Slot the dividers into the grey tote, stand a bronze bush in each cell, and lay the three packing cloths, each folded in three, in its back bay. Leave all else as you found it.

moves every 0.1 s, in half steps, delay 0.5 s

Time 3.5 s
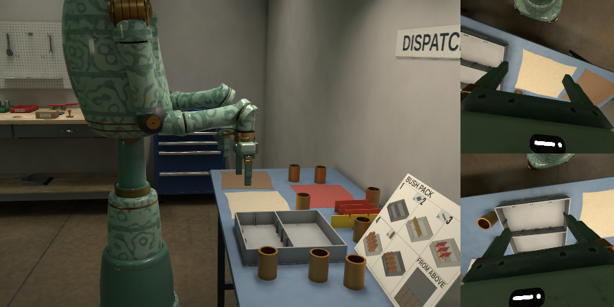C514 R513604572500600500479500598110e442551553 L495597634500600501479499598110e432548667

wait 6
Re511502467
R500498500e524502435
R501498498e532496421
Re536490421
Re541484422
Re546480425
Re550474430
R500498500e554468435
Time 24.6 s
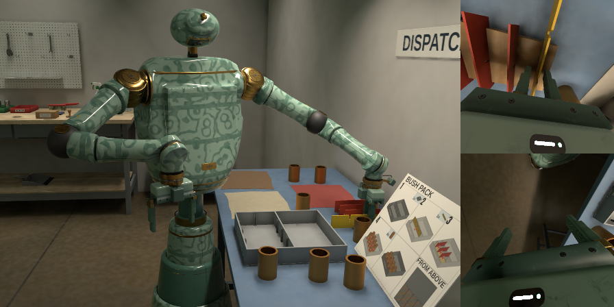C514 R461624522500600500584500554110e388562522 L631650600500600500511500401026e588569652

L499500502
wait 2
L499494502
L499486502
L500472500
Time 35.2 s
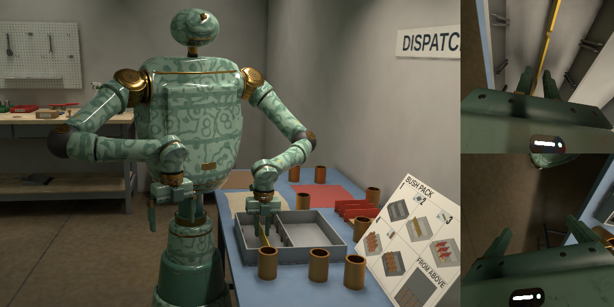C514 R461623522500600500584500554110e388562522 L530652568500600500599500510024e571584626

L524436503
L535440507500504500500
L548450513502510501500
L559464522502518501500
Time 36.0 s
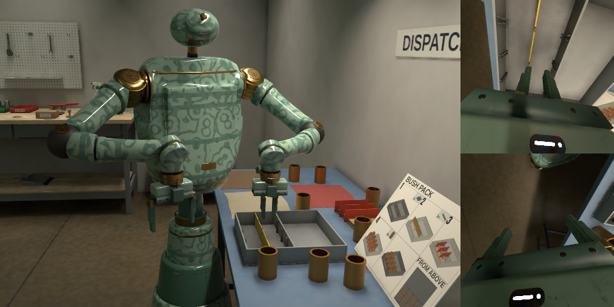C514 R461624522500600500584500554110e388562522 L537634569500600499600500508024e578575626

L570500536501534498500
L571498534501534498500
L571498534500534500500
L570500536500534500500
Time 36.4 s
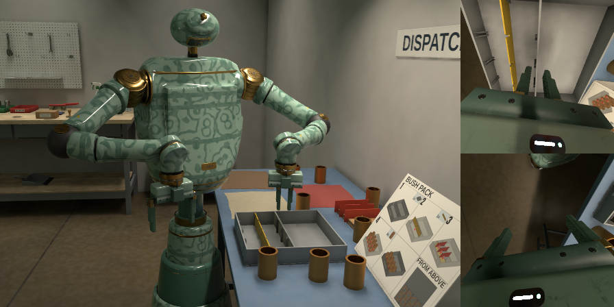C514 R461624522500600500584500554110e388562522 L552630575500600500599500487024e587568638

L570500536500534500500
L569498533500534500500
L568500535500534500500
L570498536498534499500
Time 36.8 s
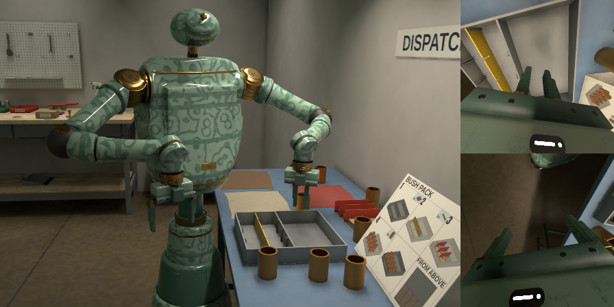C514 R461624522500600500584500554110e388562522 L565630581500600500594500465024e590565647

L571498534498534499500
L571498534500534500500
L570500536501534498500
L571498534499534497500
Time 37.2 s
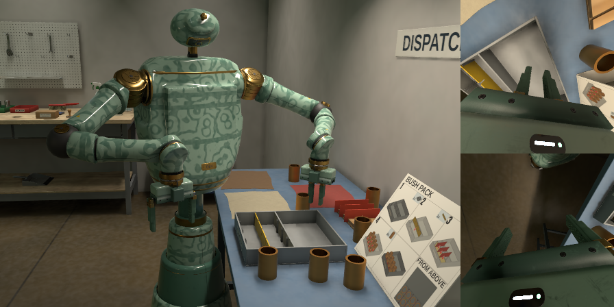C514 R461623522500600500584500554110e388562522 L580630588500600500582500443024e592561657

L570498536500534500500
L568498535500532500500
L569500533500534500500
L570500536498534499500
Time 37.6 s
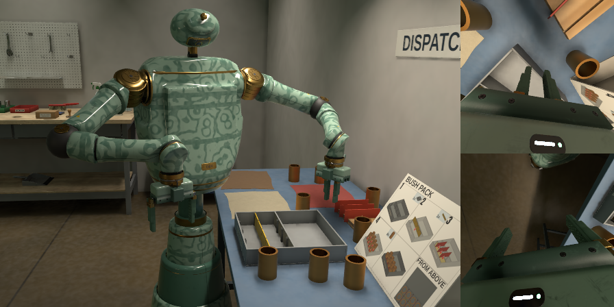C514 R461623522500600500584500554110e388562522 L595630596500600500565500424024e592556665

L570498536498534499500
L569502533501532498500
L567510529501528498500
L562522521498522499500
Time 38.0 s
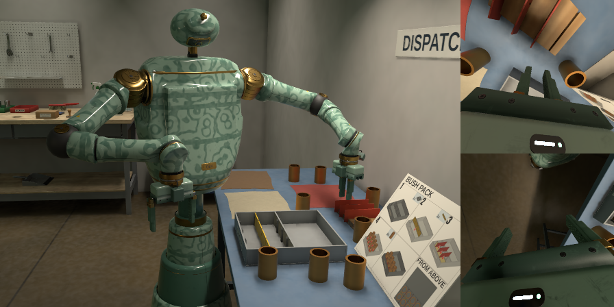C514 R461623522500600500584500554110e388562522 L610629603500600500545500411024e593553669

L557536518498516499500
L546546514501510498500
L534552506
L518552502
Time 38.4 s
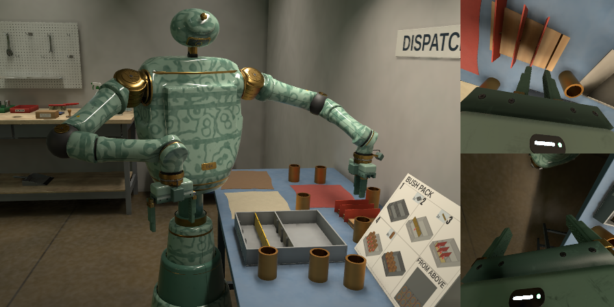C514 R461623522500600500584500554110e388562522 L625630610500600500523500403024e592553671

L509548501
L503542499
L501534498
L500524500
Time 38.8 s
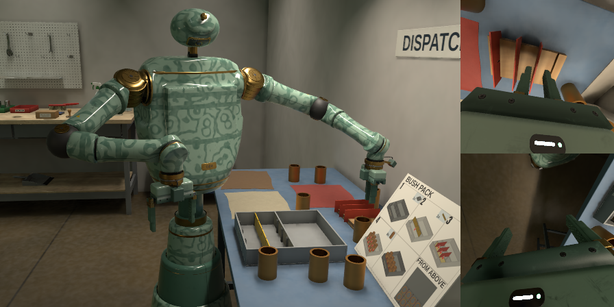C514 R461623522500600500584500554110e388562522 L636638613499600500512500401024e592557666

L499514502
L497506501
hold
hold
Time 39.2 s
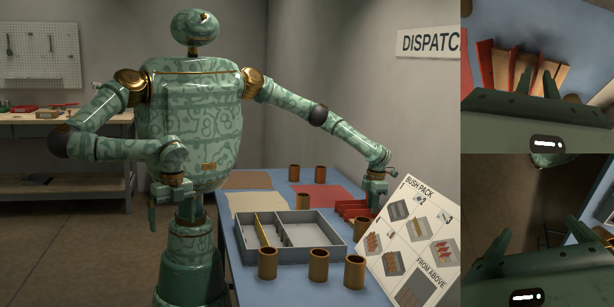C514 R461623522500600500584500554110e388562522 L638648613500600500512500401024e591563660

L500500500500500500476
hold
hold
hold
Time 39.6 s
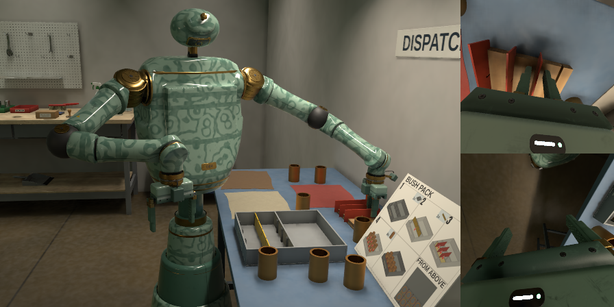C514 R461623522500600500584500554110e388562522 L638650613500600500512500401024e590565658

hold
hold
L500492500
L500484500
L500472500
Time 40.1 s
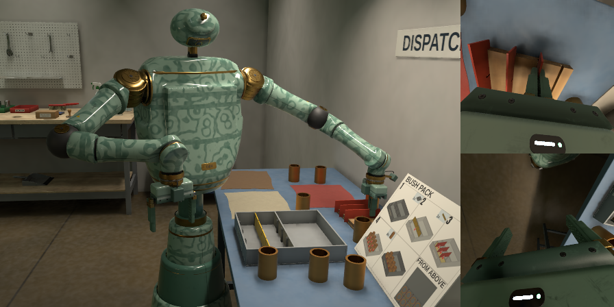C514 R461623522500600500584500554110e388562522 L638651614500600500512500401002e590565658

L498460499
L500444500
L498434499
L490434494
L478440486
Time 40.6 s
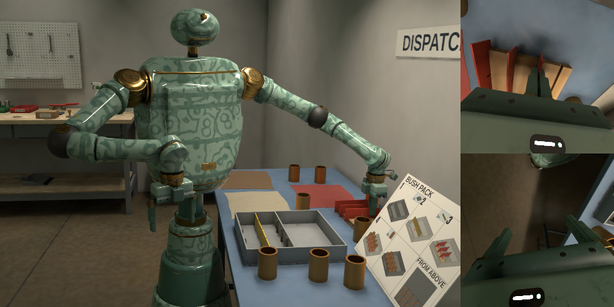C514 R461624522500600500584500554110e388562522 L638649613500600500512500401002e590564659

L462456474
L449470464
L436486456499502502500
L427496451
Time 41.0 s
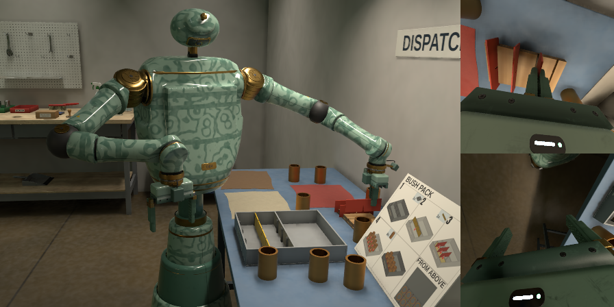C514 R461624522500600500584500554110e388562522 L638638613501600500512500401002e592559664

L424500449
L425500447
L423500446
L423500446
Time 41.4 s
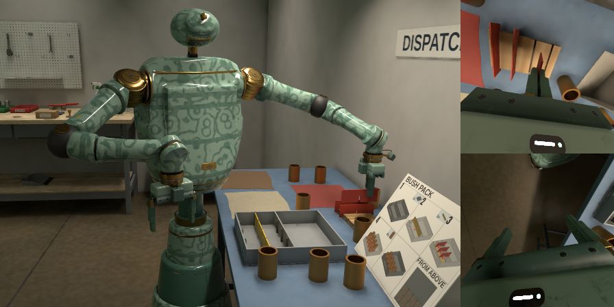C514 R461624522500600500584500554110e388562522 L629628607501600500512500401002e593555667

L424500449
L424500449
L424500449e498512454
L425500447500502500500
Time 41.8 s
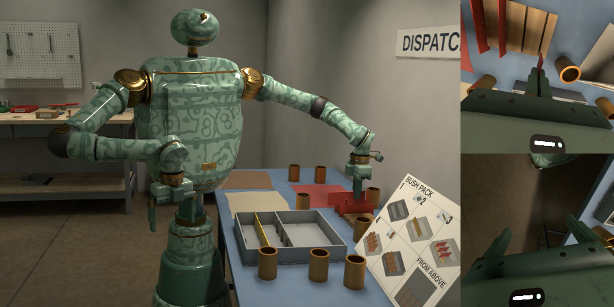C514 R461623522500600500584500554110e388562522 L615628597500600499512499401002e593556664

L425498447
L424500449
L424500449
L425500447
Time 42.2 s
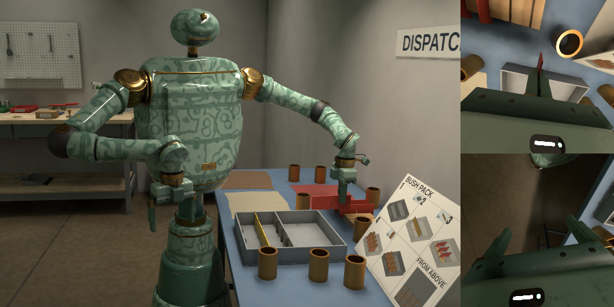C514 R461623522500600500584500554110e388562522 L599628586500600499512499401002e592560657

L425498447
L424500449
L424500449
L424500449
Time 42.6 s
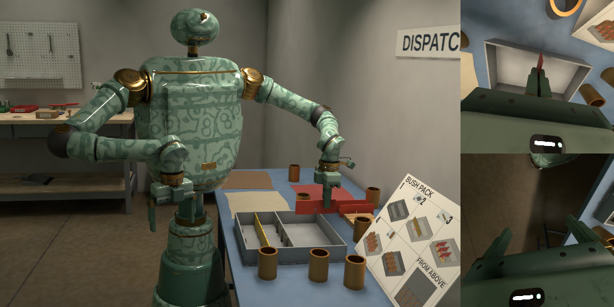C514 R461624522500600500584500554110e389562522 L583628575500600499511499401002e590563646

L430502453500502500500
L435506460
L442512472
L450518481
